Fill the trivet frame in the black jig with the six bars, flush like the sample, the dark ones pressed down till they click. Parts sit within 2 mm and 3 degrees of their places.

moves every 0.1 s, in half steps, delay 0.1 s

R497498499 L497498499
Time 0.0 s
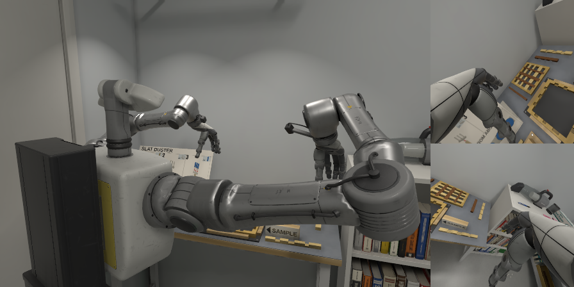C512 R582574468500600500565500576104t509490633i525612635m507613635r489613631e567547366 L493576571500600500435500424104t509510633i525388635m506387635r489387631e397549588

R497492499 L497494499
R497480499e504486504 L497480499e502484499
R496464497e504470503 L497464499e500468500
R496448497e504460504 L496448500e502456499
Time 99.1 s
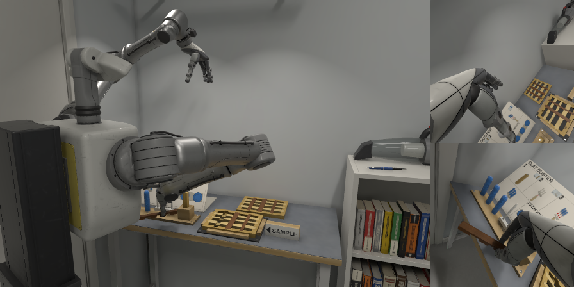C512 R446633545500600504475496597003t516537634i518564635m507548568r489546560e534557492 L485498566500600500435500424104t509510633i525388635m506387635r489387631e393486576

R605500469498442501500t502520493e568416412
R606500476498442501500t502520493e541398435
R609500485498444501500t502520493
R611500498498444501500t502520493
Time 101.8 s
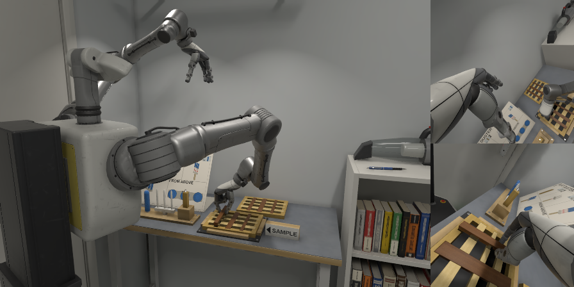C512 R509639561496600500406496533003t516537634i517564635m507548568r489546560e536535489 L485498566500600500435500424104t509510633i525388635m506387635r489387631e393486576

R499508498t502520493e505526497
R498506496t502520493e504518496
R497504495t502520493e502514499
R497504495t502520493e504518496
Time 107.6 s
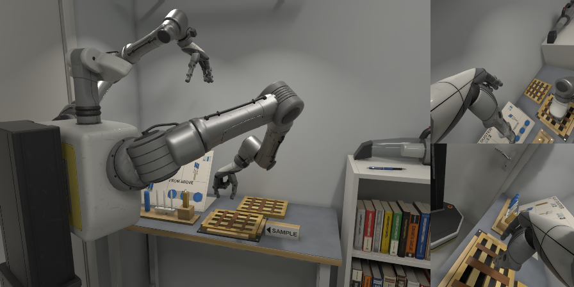C512 R510614544500600501406500534024t514522634i517579636m507547579r489543571e546516468 L486498566500600500435500424104t509510633i525388635m506387635r489387631e393486576

hold
hold
hold
hold
R497500499
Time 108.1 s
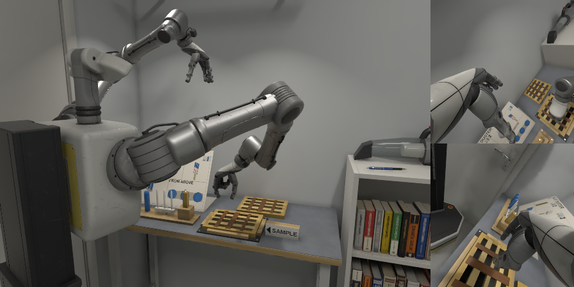C512 R510614544500600500406500534025t514522634i517579636m507547580r489543571e546516468 L486498566500600500435500424104t509510633i525388635m506387635r489387631e393486576

hold
R496498497
hold
hold
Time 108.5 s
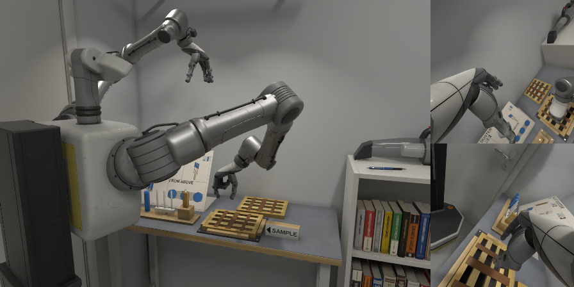C512 R510614544500600500406500534025t514522634i517579636m507547580r489543571e546516468 L486498566500600500435500424104t509510633i525388635m506387635r489387631e393486576

hold
hold
hold
hold
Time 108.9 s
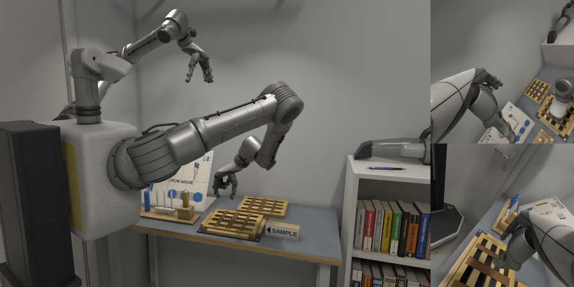C512 R510614544500600500406500534025t514522634i517579636m507547580r489543571e546516468 L486498566500600500435500424104t509510633i525388635m506387635r489387631e393486576

hold
hold
hold
hold
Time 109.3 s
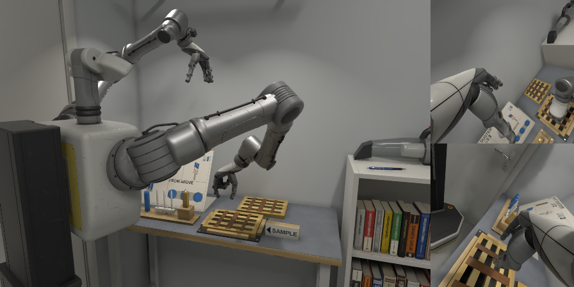C512 R510614544500600500406500534025t514522634i517579636m507547580r489543571e546516468 L486498566500600500435500424104t509510633i525388635m506387635r489387631e393486576

done
